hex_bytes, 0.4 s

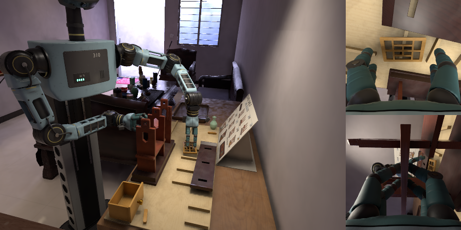R -104 452 946, 97 -1 -25, 0 100 -3, 3, tips 19 -8 130, 19 11 130, -19 10 131, -19 -9 131. L 112 543 982, 0 100 0, -3 0 -100, 112, tips 18 66 131, 19 -66 131, -19 -66 131, -19 66 131. Base. Camera 628, 1 39 92, 100 -3 0

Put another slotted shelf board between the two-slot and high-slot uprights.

7FD809881800800800FFF800800800800800800800800800800800800800800800800800800000800800800800800800800800800800800800800800800
